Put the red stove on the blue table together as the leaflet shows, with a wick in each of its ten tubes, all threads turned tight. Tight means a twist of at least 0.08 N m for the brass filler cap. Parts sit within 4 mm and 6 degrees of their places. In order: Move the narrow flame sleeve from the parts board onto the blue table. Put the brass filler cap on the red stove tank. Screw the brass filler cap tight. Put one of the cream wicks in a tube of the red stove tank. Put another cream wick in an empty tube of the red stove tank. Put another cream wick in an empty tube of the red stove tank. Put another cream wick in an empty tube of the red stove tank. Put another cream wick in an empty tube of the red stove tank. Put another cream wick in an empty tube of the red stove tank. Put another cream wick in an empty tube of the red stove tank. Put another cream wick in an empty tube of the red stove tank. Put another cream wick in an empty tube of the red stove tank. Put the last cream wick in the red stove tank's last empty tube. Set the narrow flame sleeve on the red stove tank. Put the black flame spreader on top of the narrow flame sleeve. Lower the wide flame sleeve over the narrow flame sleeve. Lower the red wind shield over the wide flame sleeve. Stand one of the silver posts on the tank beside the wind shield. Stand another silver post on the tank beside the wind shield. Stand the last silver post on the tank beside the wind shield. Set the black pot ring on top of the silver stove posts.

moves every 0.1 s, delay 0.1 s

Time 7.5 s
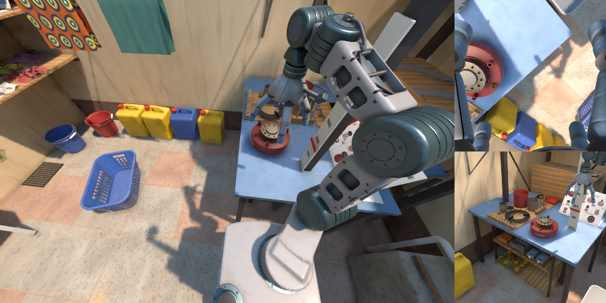C552 R546593357500600500401500511161t500410658i590500658m500590658r410500658e571546293 E507553

R500558499t500511499i489500499m500489499r511500499
R500552499t500511500i489500500m500489500r511500500
R500537500t500511500i489500500m500489500r511500500
R501523500t500512500i488500500m500488500r512500500
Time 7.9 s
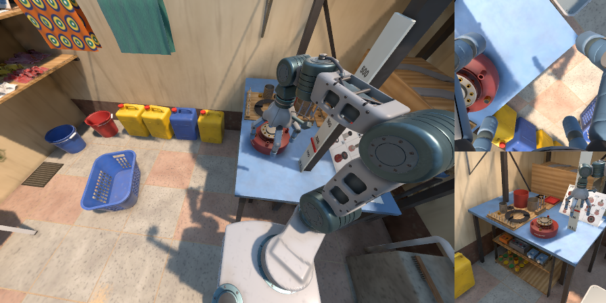C552 R546616357500600499401500511131t500426658i576500658m500576658r424500658e573546290 E507553

R500510500t500511500i489500500m500489500r511500500
R500503500t500512500i489500500m500489500r511500500
R500500500t500505500i489500500m500489500r511500500
Rt500505500i496500500m500496500r504500500
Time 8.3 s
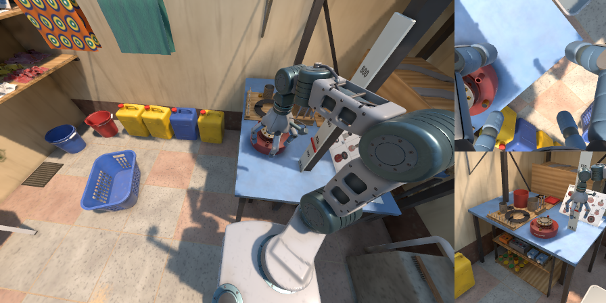C552 R546621357500600500401500511104t500440658i563500658m500563658r437500658e574546291 E507553

Ri496500500m500496500r504500500
Rt500509499i489500499m500489499r511500499
Rt500505499i492500499m500492499r508500499 B500500502
Rt500499500i501500500m500501500r499500500 B499500508
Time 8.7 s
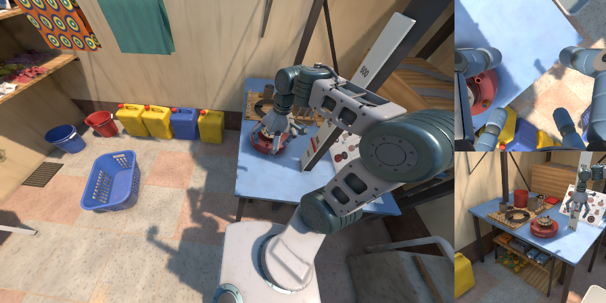C552 R546621357500600500401500511088t500447657i554500657m500554657r446500657e574546291 E507553

Ri505500500m500505500r495500500 B497500518
B495500528
B494500536
R499500500 B493500544
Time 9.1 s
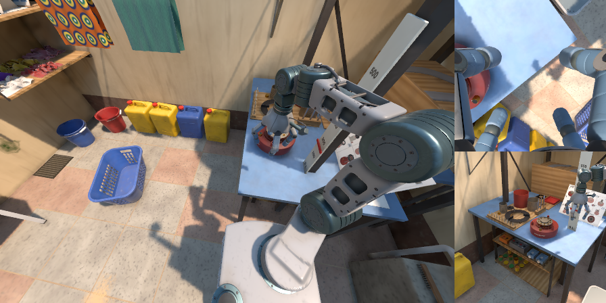C552 R546621357500600500401500511094t500444657i556500657m500556657r444500657e574546291 E507553

B492500551
B490499558
B489499564
R499499499 B488499569
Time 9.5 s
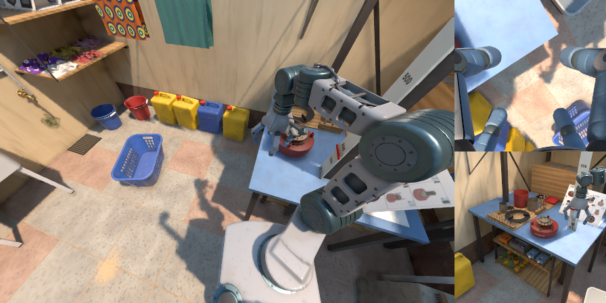C552 R546621357500600500401500511094t500444657i557500657m500557657r443500657e575546290 E507553

R499500500 B488499573
B487499577
B487499580
B487499581
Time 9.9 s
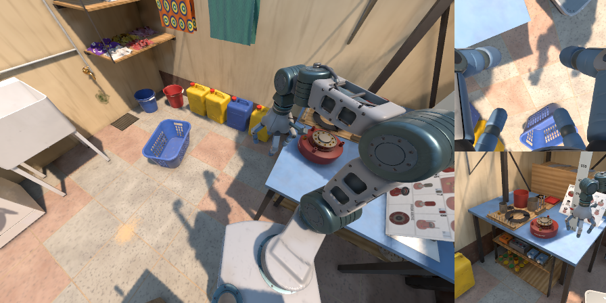C552 R546621357500600500401500511094t500444657i557500657m500557657r443500657e575546291 E507553

B487499581
B486499581
B486499580
B487499577
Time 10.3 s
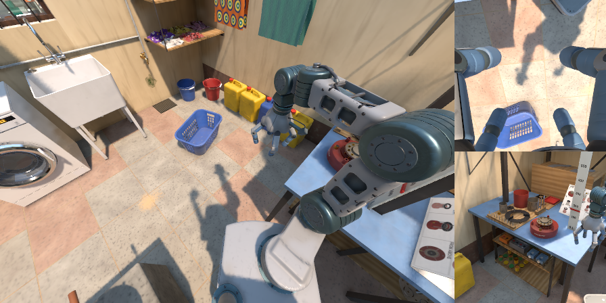C552 R546621357500600500401500511094t500444657i557500657m500557657r443500657e575546291 E507553

B488499572
B489499567
B490499562
B491499556
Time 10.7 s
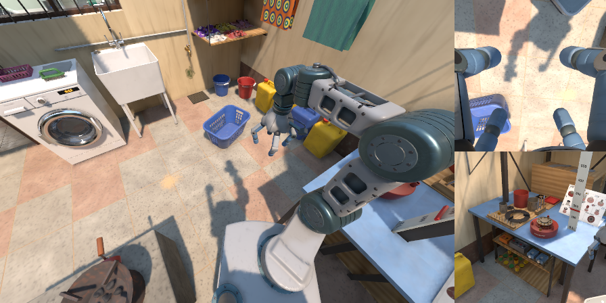C552 R546621357500600500401500511094t500444657i557500657m500557657r443500657e575546291 E507553

B492499549
R501500500 B493499541
B494499533
B496500524
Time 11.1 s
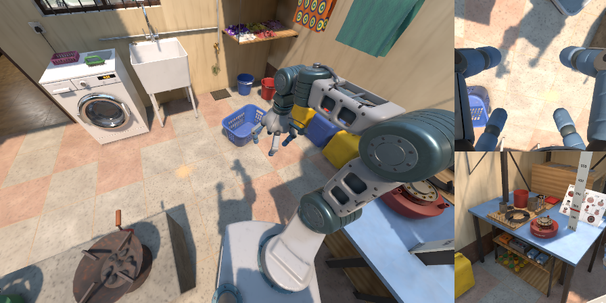C552 R546621357500600500401500511094t500444657i557500657m500557657r443500657e574546291 E507553

R501500500 B497500515
B499500507
hold
hold
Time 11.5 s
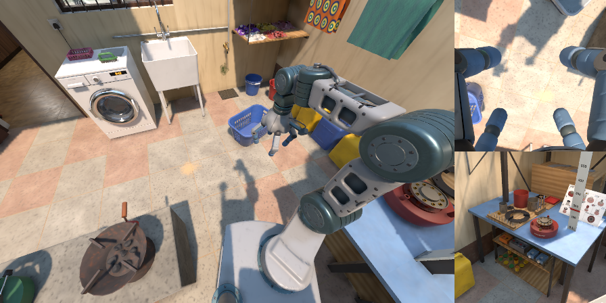C552 R546621357500600500401500511094t500444657i557500657m500557657r443500657e574546291 E507553

hold
hold
B502500500
B510500502
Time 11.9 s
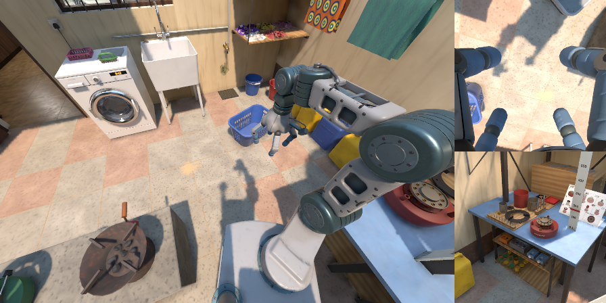C552 R546621357500600500401500511094t500444657i557500657m500557657r443500657e574546291 E507553

B522500505
B534500508
B544501510
B553501512
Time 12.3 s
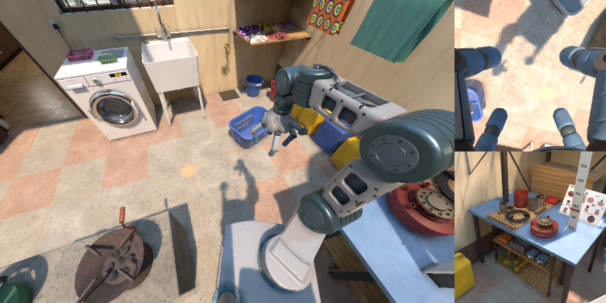C552 R546621357500600500401500511094t500444657i557500657m500557657r443500657e573546288 E507553

B559501512
B563501511
B564501512
B563501512
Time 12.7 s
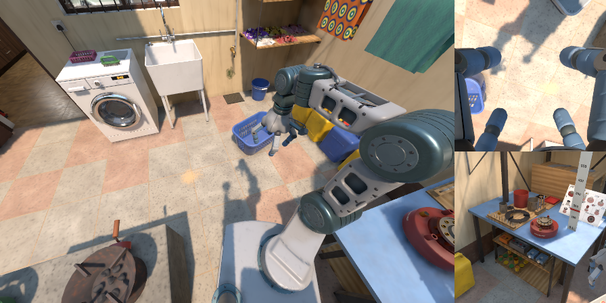C552 R546621357500600500401500511094t500444657i557500657m500557657r443500657e573546287 E507553

B559501511
B553501509
B545500507
B535500505
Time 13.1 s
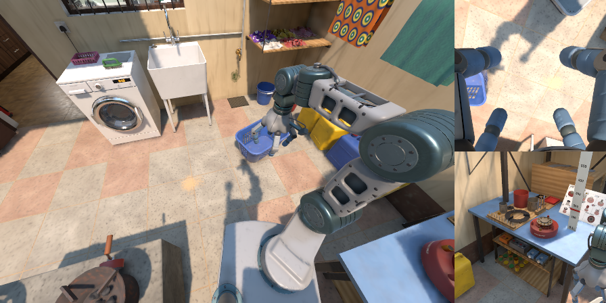C552 R546621357500600500401500511094t500444657i557500657m500557657r443500657e573546288 E507553

B523500504
B510500503
hold
hold
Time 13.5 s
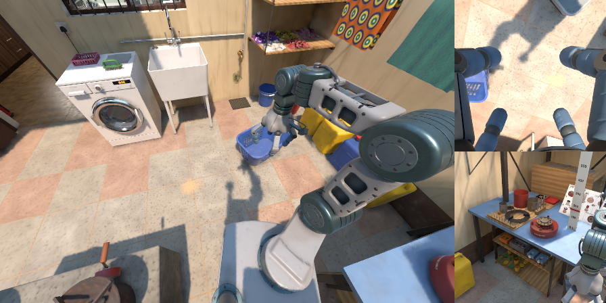C552 R546621357500600500401500511094t500444657i557500657m500557657r443500657e574546290 E507553

hold
hold
hold
hold
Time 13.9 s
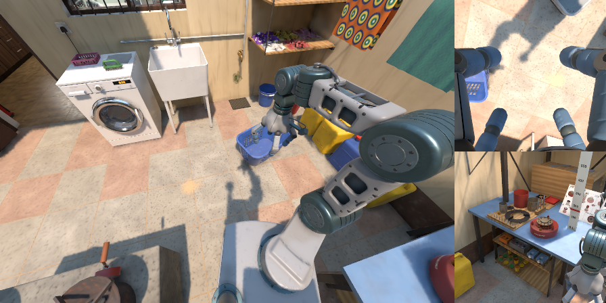C552 R546621357500600500401500511094t500444657i557500657m500557657r443500657e574546291 E507553

B502500498
B507500494
B512500487
B517500481
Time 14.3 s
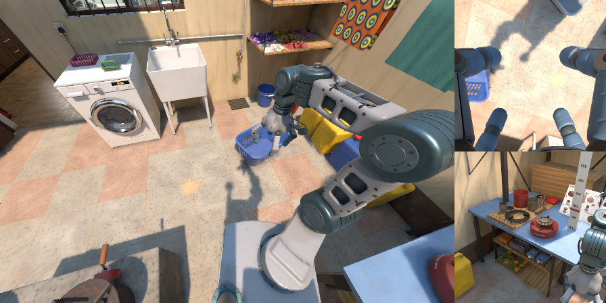C552 R546620357500600500401500511094t500444657i557500657m500557657r443500657e573546290 E507553

B522499475
B528499470
R501500501 B533499466
B538499462
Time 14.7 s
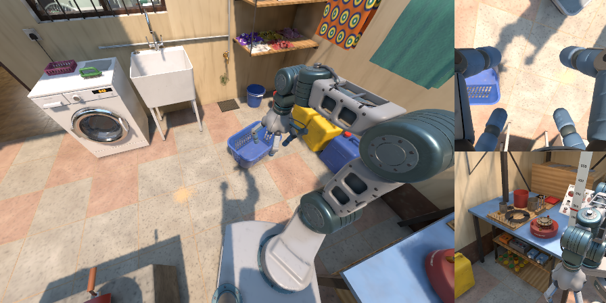C552 R546621357500600500401500511094t500444657i557500657m500557657r443500657e573546289 E507553

B542498455
B546498450
B550497447
R501500500 B554497443
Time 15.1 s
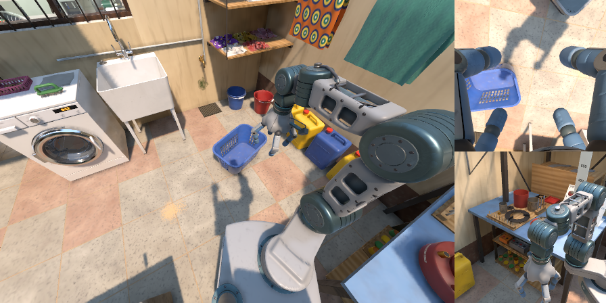C552 R546620357500600500401500511094t500444657i557500657m500557657r443500657e572546289 E507553

B558497439
B562496437
B564496432
B566496430
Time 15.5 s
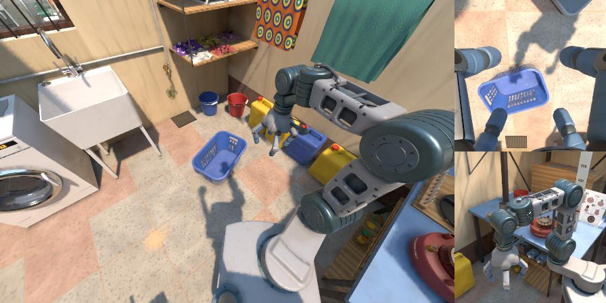C552 R546620357500600500401500511094t500444657i557500657m500557657r443500657e572546288 E507553

B569495428
B571495426
R501501501 B572495425
B573495424
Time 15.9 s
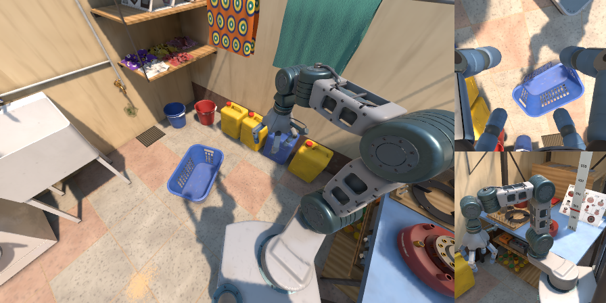C552 R546621357500600500401500511094t500444657i557500657m500557657r443500657e572546287 E507553

B573494422
B573494423
B574494424
B573494425
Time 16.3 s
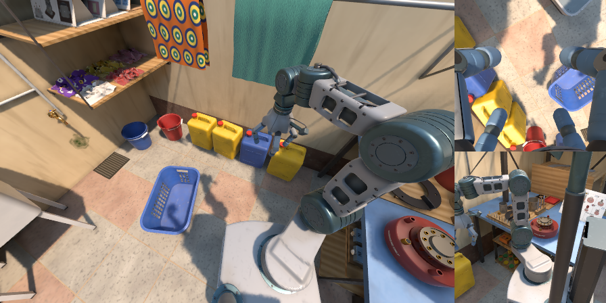C552 R546621357500600500401500511094t500444657i557500657m500557657r443500657e572546287 E507553

B572494425
B571495428
B569495430
B566495430
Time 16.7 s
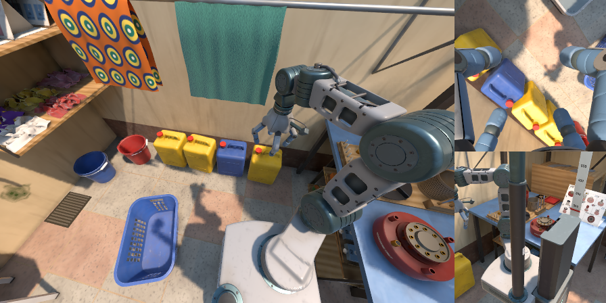C552 R546621357500600500401500511094t500444657i557500657m500557657r443500657e572546287 E507553

B564495432
B562496437
B558496441
B554496444
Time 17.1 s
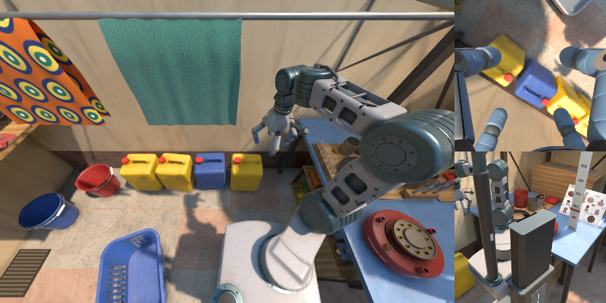C552 R546621357500600500401500511094t500444657i557500657m500557657r443500657e572546288 E507553

B551497448
B547497454
R499500500 B543497458
B538498463
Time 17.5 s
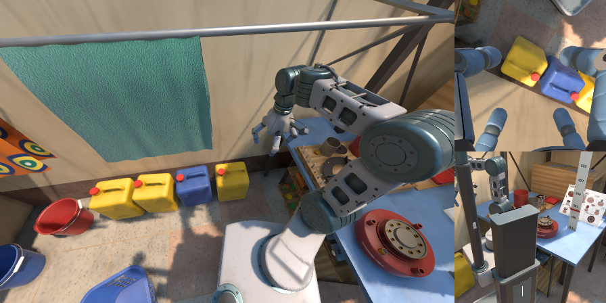C552 R546621357500600500401500511094t500444657i557500657m500557657r443500657e573546288 E507553

B533498470
B528499475
B523499481
B518499486
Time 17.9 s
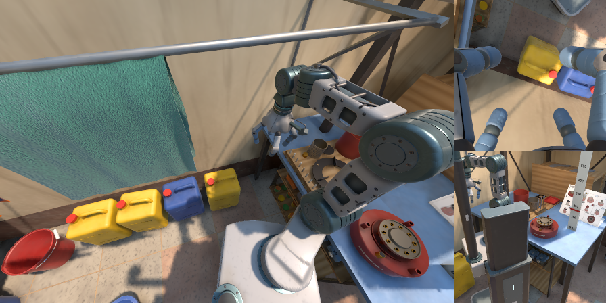C552 R546621357500600500401500511094t500444657i557500657m500557657r443500657e573546289 E507553

R499499499 B513499490
B507499495
hold
R499500499
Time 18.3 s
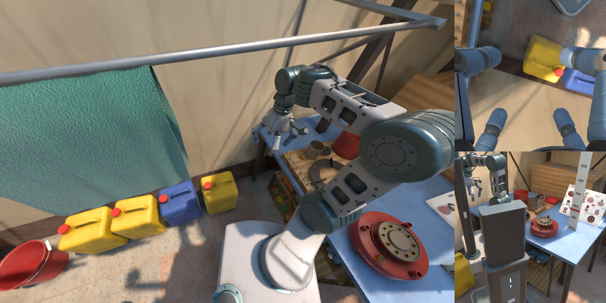C552 R546621357500600500401500511094t500444657i557500657m500557657r443500657e574546290 E507553

hold
hold
hold
hold
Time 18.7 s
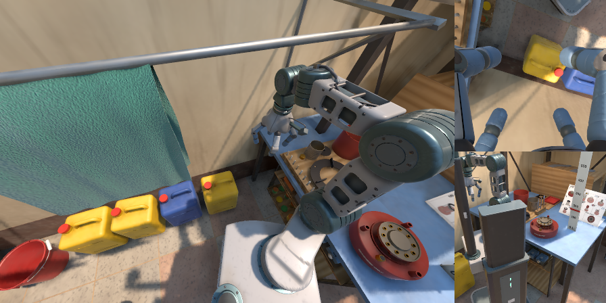C552 R546621357500600500401500511094t500444657i557500657m500557657r443500657e573546291 E507553

hold
hold
hold
B500500500
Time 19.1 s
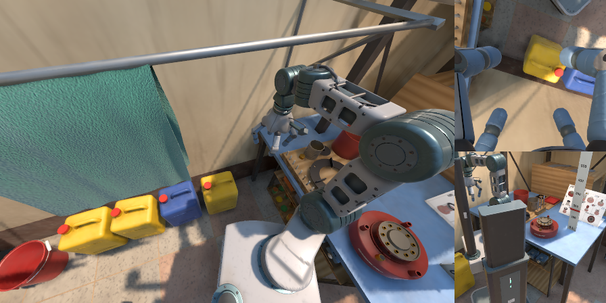C552 R546621357500600500401500511094t500444657i557500657m500557657r443500657e573546291 E507553

B501500497
B502500491
B503500482
B504500473
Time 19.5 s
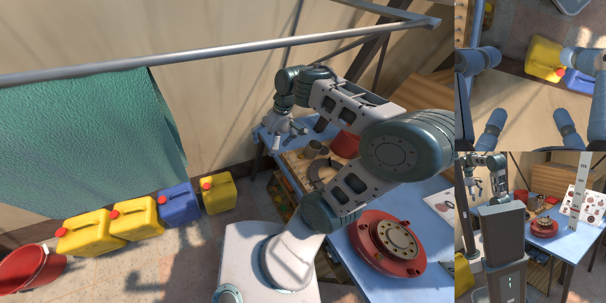C552 R546621357500600500401500511094t500444657i557500657m500557657r443500657e573546291 E507553

R501500500 B506500465
B508500458
B509500451
B509500445
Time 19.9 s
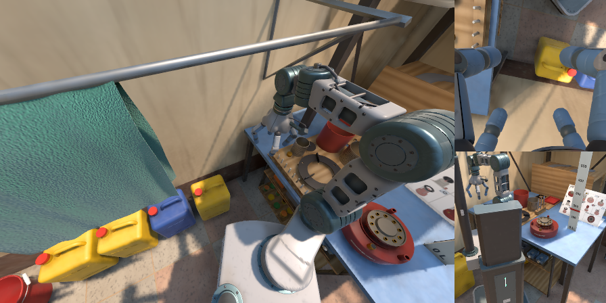C552 R546621357500600500401500511094t500444657i557500657m500557657r443500657e573546291 E507553

B510499438
R501500500 B512499432
B512499429
B512499427
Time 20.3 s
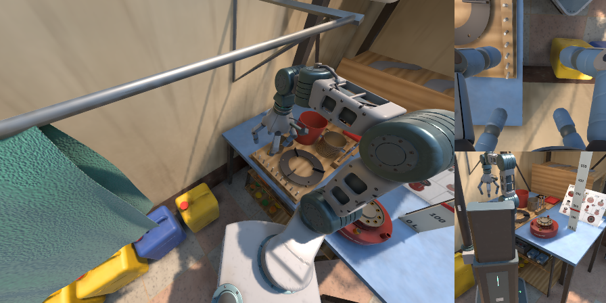C552 R546621357500600500401500511094t500444657i557500657m500557657r443500657e572546291 E507553

B513499422
B514499419
B514499419
B513499420
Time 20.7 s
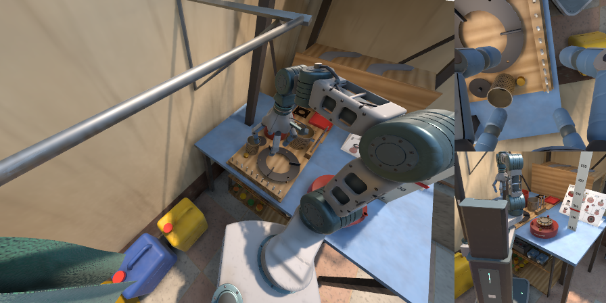C552 R546621357500600500401500511094t500444657i557500657m500557657r443500657e572546290 E507553

B513499421
B513499422
B512499425
B511499429
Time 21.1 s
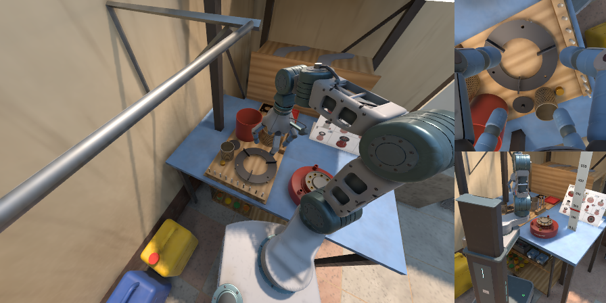C552 R546621357500600500401500511094t500444657i557500657m500557657r443500657e572546290 E507553

B511499434
B510499440
B509499446
B508499453
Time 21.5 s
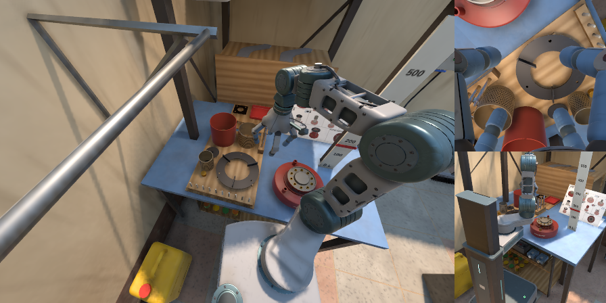C552 R546621357500600500401500511094t500444657i557500657m500557657r443500657e573546290 E507553

B506499460
R499500500 B505499468
B503499476
B502499485
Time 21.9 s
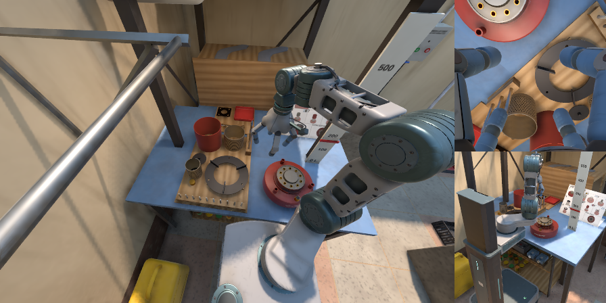C552 R546621357500600500401500511094t500444657i557500657m500557657r443500657e573546291 E507553

hold
R499500500
hold
hold
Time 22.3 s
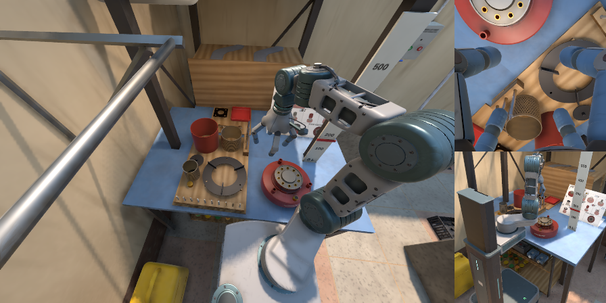C552 R546621357500600500401500511094t500444657i557500657m500557657r443500657e574546291 E507553

hold
R495501500 B500500500
R488504500
R476509501
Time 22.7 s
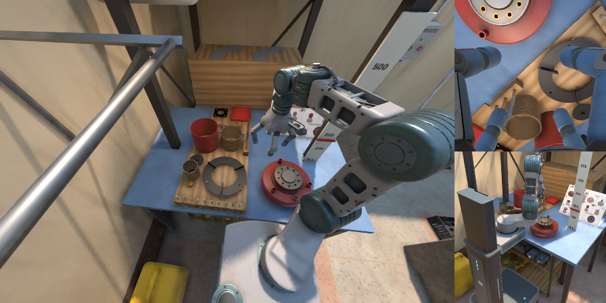C552 R544621357500600500401500511094t500444657i557500657m500557657r443500657e573546291 E507553

R466514501
R455520501
R448523501
R444525502
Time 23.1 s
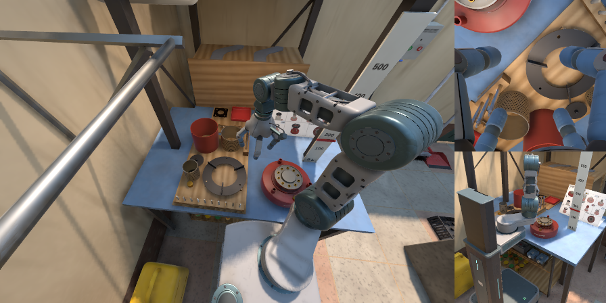C552 R529628357500600500401500511094t500444657i557500657m500557657r443500657e568547297 E507553

R444526502500501501500
R444526501
R443525501
R443526501
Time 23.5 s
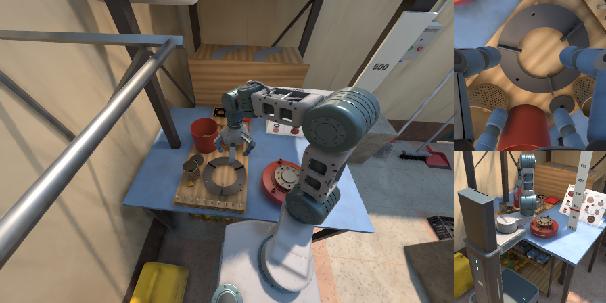C552 R505639357500600499401500512094t500444657i557500657m500557657r443500657e554548307 E507553

R443526502
R444526502
R443526502
R444525502501501500500
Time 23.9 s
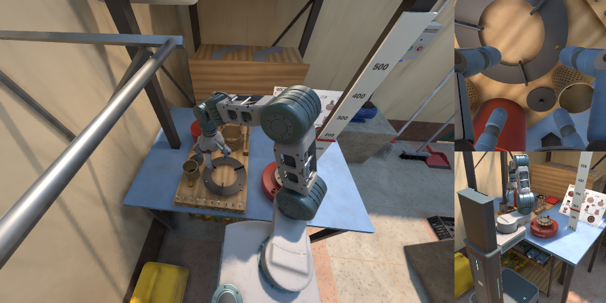C552 R481650357500600499401501512094t500444657i557500657m500557657r443500657e535553316 E507553

R445525501
R452522501
R461518502e470519508
R473512502
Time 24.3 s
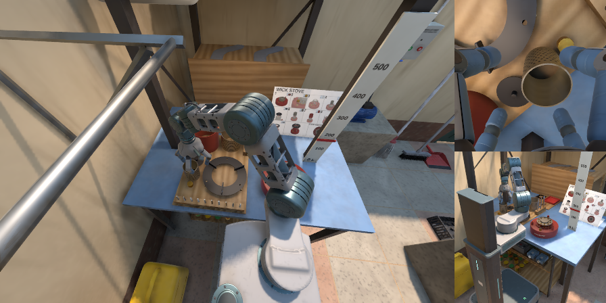C552 R460660357501600500401501513094t500444657i557500657m500557657r443500657e515561322 E507553

R484507501
R493503501
hold
R501499501
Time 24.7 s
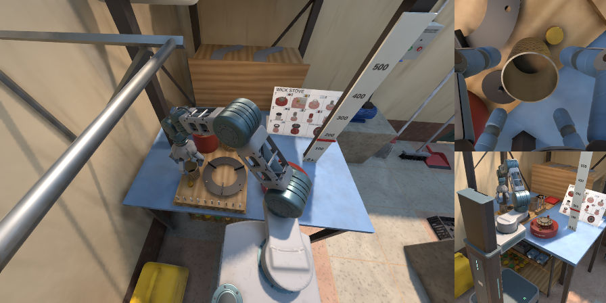C552 R453663358501600500401501513094t500444657i557500657m500557657r443500657e508566324 E507553

R500499500500500501500
hold
hold
R501504500
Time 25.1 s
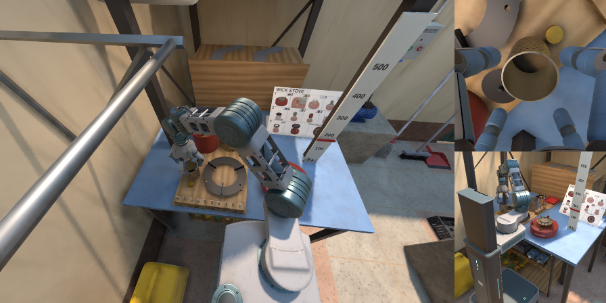C552 R453663358500600500401500513094t500444657i557500657m500557657r443500657e508566324 E507553

R500509500
R500516500
R500520500
R501518500
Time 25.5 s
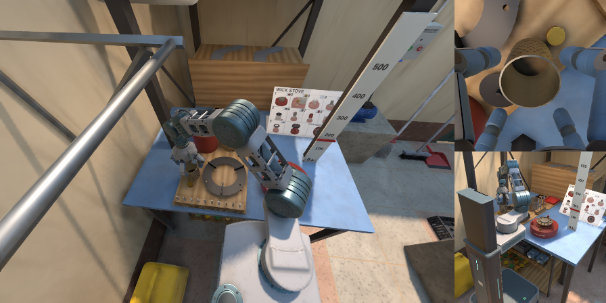C552 R453668358500600500401500513094t500444657i557500657m500557657r443500657e507567324 E507553

R501513500t500505500i495500500m500495500r505500500
R500506500500499500500
R500502500500498500500t500505500i495500500m500495500r505500500
R500500500500499500500t500505500i495500500m500495500r505500500
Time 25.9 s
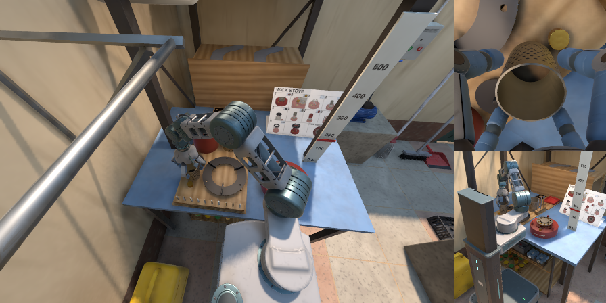C552 R453672358500600500401500512086t500448657i553500657m500553657r447500657e506569325 E507553

R500500500500502500500t500505500i495500500m500495500r505500500
Rt500505500i495500500m500495500r505500500
Rt500505500i495500500m500495500r505500500
Rt500500499i495500500m500501500r500500501
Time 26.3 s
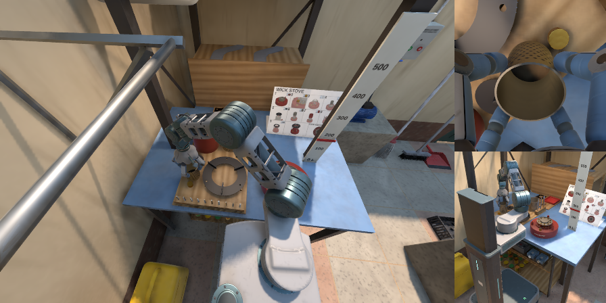C552 R453672358500600500401500513077t500453658i548500657m500549657r452500657e505569325 E507553

Rt500503499i496500499m500496499r504500499
Rt500508499i490500498m500488498r512500498
R500497500t500512498i483500496m500480496r520500495
R500491500t500513497i481500495m500480495r520500495
R496483500
R488476501
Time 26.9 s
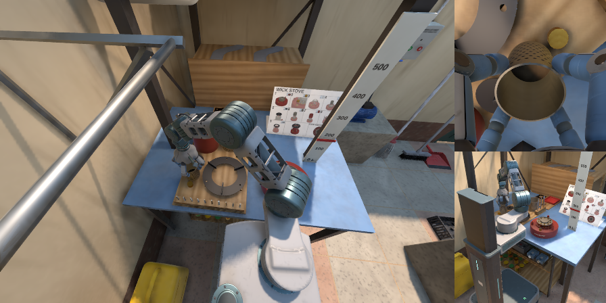C552 R453671358500600500401500513074t500455657i546500657m500547657r453500657e506569325 E507553

R477478501
R465486502m500480495
R459497502
R457507502
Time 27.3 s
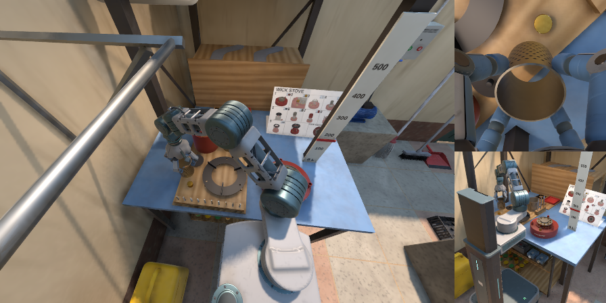C552 R444663358500600500401500513074t500455657i546500657m500547657r453500657e501569325 E507553

R459514502
R464519502
R473520502501500501500
R486517501
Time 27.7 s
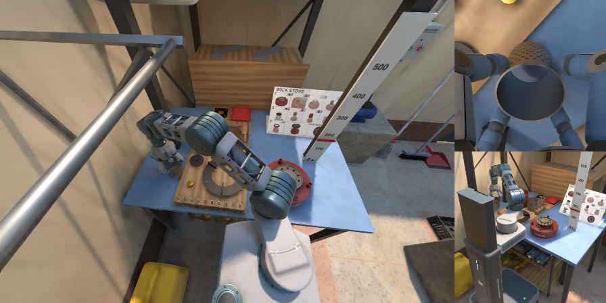C552 R427668359501600499401501513074t500455657i546500657m500547657r453500657e486579326 E507553

R496511501
R499507500
R500506500
R500505500
